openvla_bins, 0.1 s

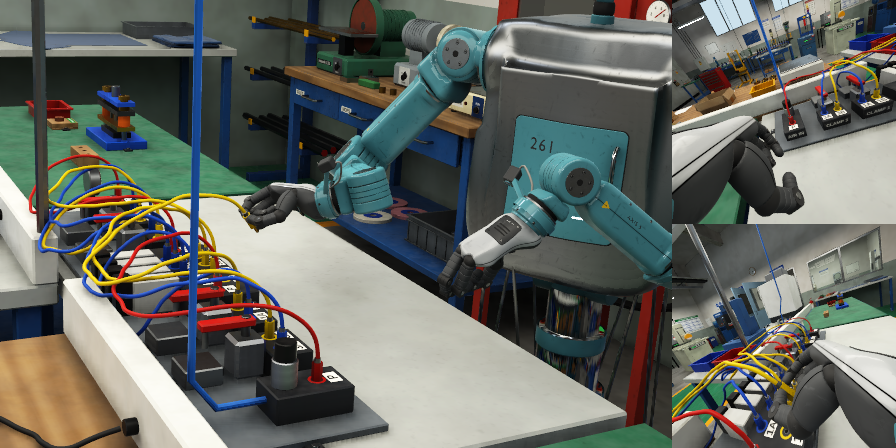R -157 -4 1705, -83 51 -24, -45 -34 82, 2, tips 18 34 106, 18 58 107, 7 45 63. L 175 101 1424, -31 80 51, 74 -14 66, 16, tips 17 -25 106, 17 -69 107, 7 -43 74. Base. Camera 633, 6 -96 -28

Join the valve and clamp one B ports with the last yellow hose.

123 139 129 128 129 134 1 128 128 128 128 128 128 128 128 128 128 128 128 128 128 128 42 128 128 128 128 128 128 128 128 128 128 128 128
